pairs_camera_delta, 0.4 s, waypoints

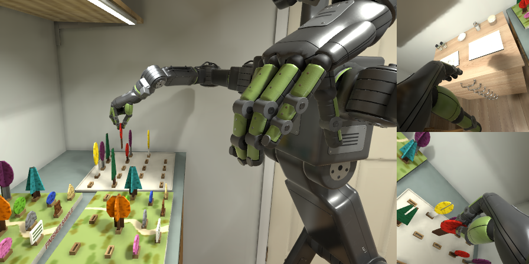R -285 -25 1055, -16 89 42, -99 -14 -9, 0, tips 14 41 124, 25 52 126, 6 54 125, -9 41 58, -21 40 53. L 95 10 295, -2 97 24, 93 -7 36, 96, tips 15 12 123, 21 -106 124, 4 -106 125, -13 -107 122, -28 -104 102. Base. Camera 1282, 2 -97 -24

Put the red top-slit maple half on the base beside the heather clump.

R: position x=+19 y=+3 z=-99 rotation rx=+0.5 ry=+0.5 rz=+0.1 thumb thumb_x=+8 thumb_y=+41 thumb_z=-25 index index_x=-8 index_y=-22 index_z=-12 middle middle_x=-2 middle_y=-19 middle_z=-11 ring ring_x=-1 ring_y=+1 ring_z=-1 little little_x=+0 little_y=+1 little_z=-1 | L: position x=+0 y=+0 z=+0 | base forward=+0 left=+0 turn_left=+0.0
